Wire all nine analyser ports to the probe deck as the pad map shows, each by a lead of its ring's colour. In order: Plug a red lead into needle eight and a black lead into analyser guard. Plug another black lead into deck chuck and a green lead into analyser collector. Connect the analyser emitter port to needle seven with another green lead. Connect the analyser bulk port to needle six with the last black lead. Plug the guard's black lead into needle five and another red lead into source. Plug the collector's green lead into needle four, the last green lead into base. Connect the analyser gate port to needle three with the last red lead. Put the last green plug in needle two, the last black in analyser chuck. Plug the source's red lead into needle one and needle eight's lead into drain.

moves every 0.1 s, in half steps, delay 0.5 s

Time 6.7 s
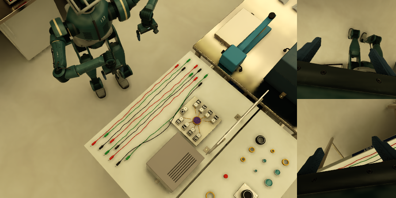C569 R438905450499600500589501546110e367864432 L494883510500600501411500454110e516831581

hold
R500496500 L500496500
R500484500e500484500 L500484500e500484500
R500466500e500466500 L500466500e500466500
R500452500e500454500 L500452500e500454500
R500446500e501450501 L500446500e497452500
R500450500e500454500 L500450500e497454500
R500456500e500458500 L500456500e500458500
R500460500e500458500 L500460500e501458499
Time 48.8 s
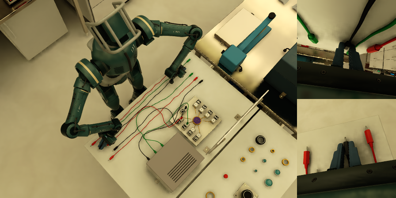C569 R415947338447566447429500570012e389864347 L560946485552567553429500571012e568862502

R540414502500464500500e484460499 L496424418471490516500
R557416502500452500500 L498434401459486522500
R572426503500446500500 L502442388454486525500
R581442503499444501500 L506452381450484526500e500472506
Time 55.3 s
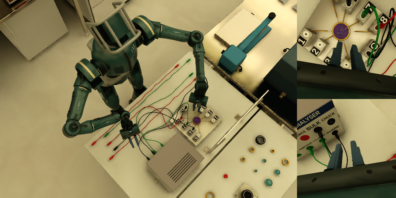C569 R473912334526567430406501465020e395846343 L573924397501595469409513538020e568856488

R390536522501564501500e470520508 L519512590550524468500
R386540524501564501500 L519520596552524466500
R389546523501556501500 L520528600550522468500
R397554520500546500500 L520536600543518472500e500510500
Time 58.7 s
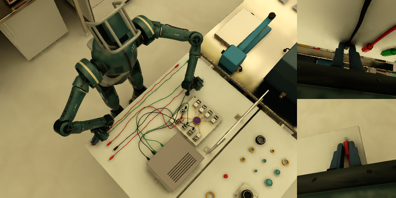C569 R403947345447566447429500570012e379862350 L590947460558567547437500578012e568860489

R528422505500488500500 L484428459487494507500
R548414505500472500500 L480422440475490515500
R569416503499460501500 L481426421465486522500
R591430501499452501500e535484481 L481434407457482528500
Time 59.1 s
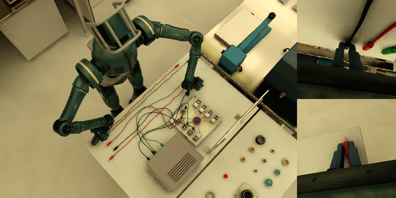C569 R403944344448567447429500570012e378861350 L590945459558567546437500578012e568859489

R609448496500446500500e553486476 L484444398451480531500
R617464493500444500500e557486475 L485456397450480529500
R619472495499442499500 L485466397450480529500
R619476498499438499500 L487474396448482531500
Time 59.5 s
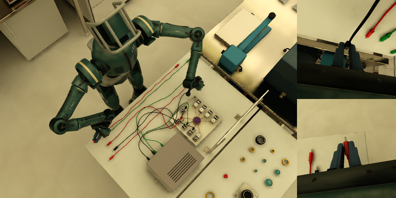C569 R411928346456567441420500560012e375856351 L586930449550577540433505574012e569852491

R613480503500438500500 L488480397448482531500e500508492
R609480508500438500500e530480492 L489484396447480529500
R609486508499438499500e525478494 L489490393447480529500
R616496500500438497500e525480497 L488496389448480531500
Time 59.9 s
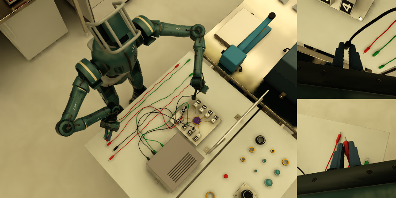C569 R434917345482567428403500524012e384853346 L583919427527595515421513560012e569848492

R620508496501442499500 L489506384450480529500
R620512490501446499500 L490510380450480529500
R619518486500454500500 L492520381455482526500
R617522482500462500500 L491530383464486521500
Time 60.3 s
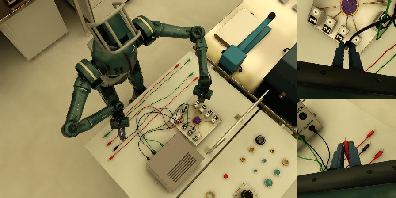C569 R459913346515567427402500479012e393850344 L580915405506598480410514542012e569849490

R604524478501476499500 L492542398476490513500
R586526474501490499500 L494552419
R560524475e555504503 L495552448497498500500
R536518479e535502504 L495542476
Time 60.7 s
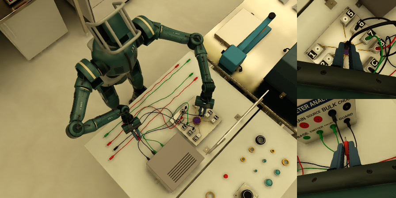C569 R484914344544567439419500441012e400847343 L578916380491584446403505524012e567858483

R518510484 L498528493
R506504494 L499512499
hold
hold
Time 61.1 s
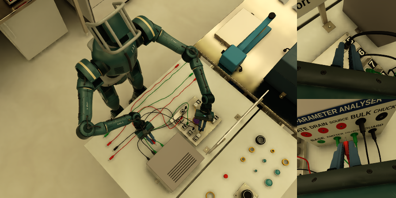C569 R505919340552566447429500430012e413848342 L577924360487574434402499518012e559869467

hold
hold
R504500496 L500504500503500500500
R508500494 L501508499506500500500
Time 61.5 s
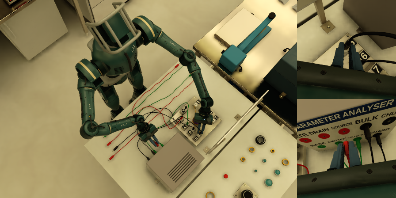C569 R508921337552567447429500430012e418848342 L576929358488574434402500518012e556872462

R511500491 L500512497
R510500490 L499512499
R510500490 L500514500
R511500491 L501514501
R513500490 L500516500
R512500487 L500518500
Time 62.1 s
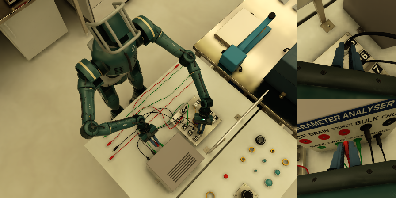C569 R509921337552567446428500430012e419848343 L576930358488576436402500518012e555872461

R515496484499500499500 L500526506
R519494477 L499536507
R522492474 L499540510
R525492468 L497548511
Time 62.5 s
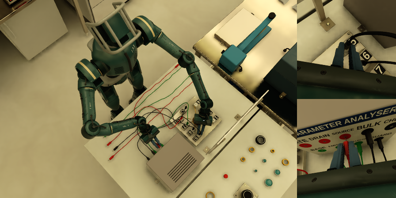C569 R511921334552567446428500430012e420848343 L576933358488576436402500518012e554873460

R523492473 L497548511
L499538510
R515494481 L499530507
R508496489 L499520504
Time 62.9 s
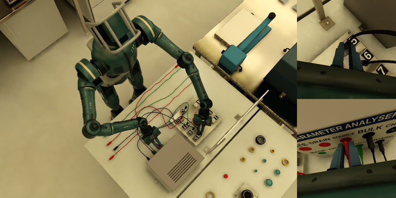C569 R513921333551567447428500430012e421848343 L576934358488574434402501518012e553875460

R503498497 L500508503
R499498501 L501498501e501484493
R499500504 L501496501
hold
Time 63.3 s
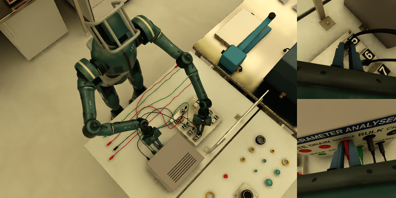C569 R513921332551568448429500430012e422848343 L576936358489573433402501518012e552876460

hold
R500500503500500500510 L501498501500500500510
R501500501500500500508 L501500501500500500508
R500498500
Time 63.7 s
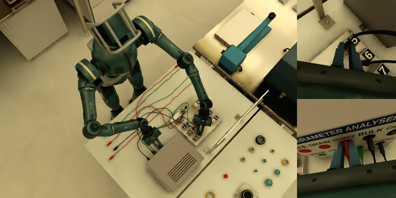C569 R513921332552567447428500430012e421848343 L576936358488575435402500518012e553875459

R497500500 L500498500
R496498501 L499494501
R496494504 L500492506
R493488507 L502488513
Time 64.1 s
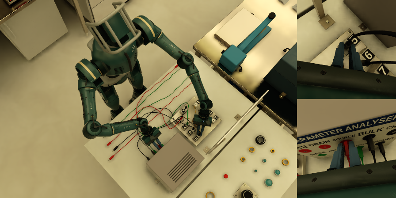C569 R513921332552566446428500430016e421849343 L576936358488576436402500518015e553874459

R487480510 L502480521
R466470518500504500500 L502470547503502497500
R444462527500512500500 L503464575511506494500
R420468534500530500500 L499464602527510487500
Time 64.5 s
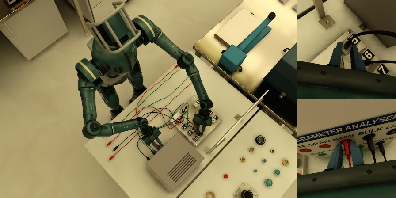C569 R513921333552566446428500430020e421848343 L576935358488576436402500518020e553874459

R403478537500548500500 L495468620539514479500e542432571
R396494536501558501500e504510498 L494480627550518474500
R397502532501562501500e516516501 L494488627556520471500
R400508529500564500500e524524504 L494494625557520469500
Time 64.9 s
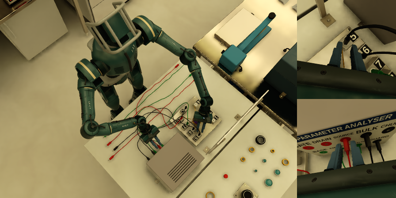C569 R509917335552566446427500431020e418846342 L577931363488576437402500519020e558872467

R404514527500564500500 L494498622559520471500
R407518527501564501500 L492500618559520471500
R409522529500564503500e523520502 L492504618560520469500
R410524527500564503500e530496504 L492508618559520468500
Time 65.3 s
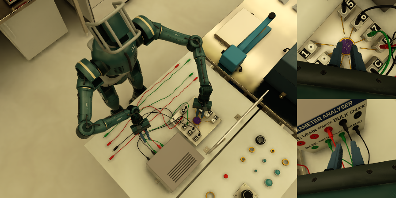C569 R491912342534566433410500456020e413846342 L576924387495591459405508529020e567859483

R409528526499564501500e526486502 L493510620559520468500
R404534527500564500500e513486501 L493516623559520471500
R402540527501562501500e500492500 L491520625556518471500
R400548529501560501500e479516499 L490528626550516474500
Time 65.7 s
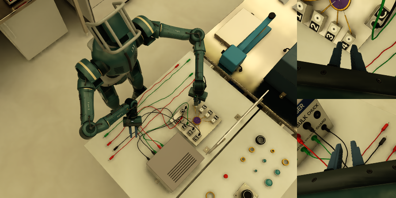C569 R470914349500567426400501500020e416852342 L575923413514599498413513547020e569851487

R403556529501552501500e456536497 L490534620542514479500
R418560524500532500500e459540499 L492542603525508488500
R441558515 L493548582
R468546511 L495544551
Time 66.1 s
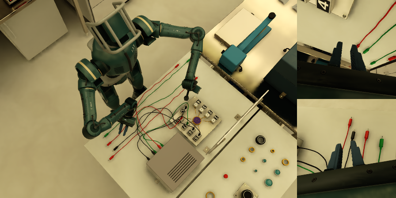C569 R451920354468567433410501544020e421850343 L573925439537587533423509564020e569848488

R487530505 L498532523
R497516500 L500516506
L500506500
hold
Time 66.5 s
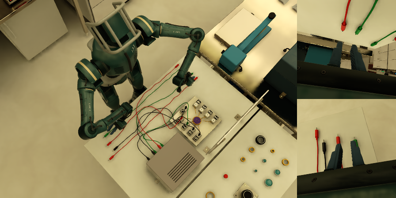C569 R431931360446567449431500573020e414856343 L571932463554567551431500572020e569852491

hold
R497502497 L503502503
R493506493 L507506507
R488514489500498500500 L510514513
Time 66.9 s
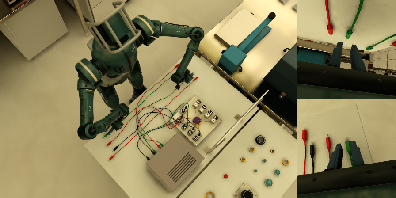C569 R426938361446567449432500573020e413860343 L571938471554567551431500572020e569855495

R487524488501496501500 L513522512
R489530492 L512530511500502500500
R494530494500498500500 L507532507
R497524497 L503524503
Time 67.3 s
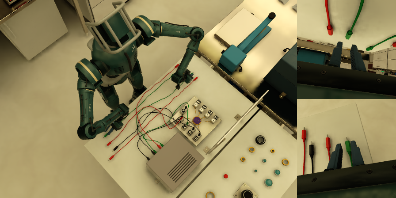C569 R426939361446567449432500573020e413860343 L571939471553567551431500572020e569855495

R499516499 L501514501
R500508500 L500506500
hold
R501502501501500499500
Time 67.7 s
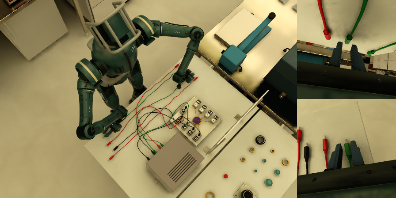C569 R423944359446567448430499572020e411861343 L573944473554567551431500573020e569857496

hold
R501502501501500499480 L500502500500500500480
hold
hold
hold
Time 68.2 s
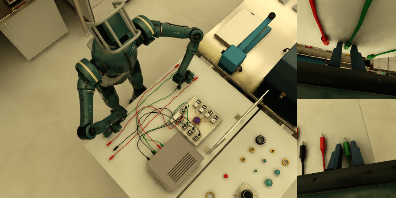C569 R423947358447567448430500571020e411863344 L574947474554567551432500573020e568859496

R501500499 L501500499
R501490499 L500492497
R503476500 L497482494
R509452503500498500500 L494462489496498502500
R518430504499494501500 L491444483490496504500
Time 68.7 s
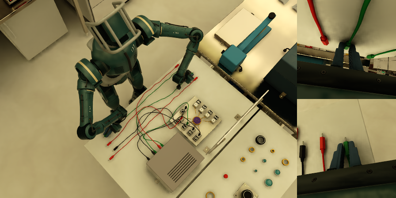C569 R423947359447567448430500571012e411863344 L573947474554567551431500573012e568859495

R540416505499480501500e520454494 L491432472476492513500e507452542
R561410506500466500500e538448495 L491428461464488521500e498448562
R582416507500454500500 L493430452455484524500e497456572
R593432507499448501500 L496442449454484525500e490468571
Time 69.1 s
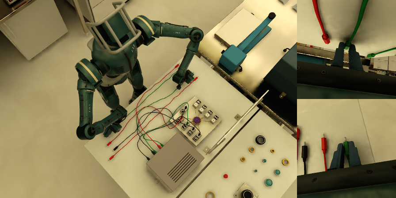C569 R423944358447567448430500571012e410862344 L573945473554567551432500573012e569858496

R608450506499444501500 L497452445452484526500
R617464505500440500500 L499460443452484526500
R622478503500438500500 L502466441452484526500
R619488503499438499500 L503470436452484526500
